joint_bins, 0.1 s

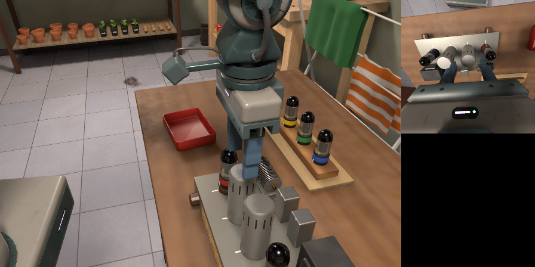R joints -11 12 -7 107 2 61 -5, 501 39 1039, 1 0 -100, -15 99 0, 53. Torso joints 485. Base. Camera 417 -326 1345, 6 81 -58, 100 -8 -2

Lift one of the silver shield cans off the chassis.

128 131 128 131 128 122 128 124 128 128 128 128
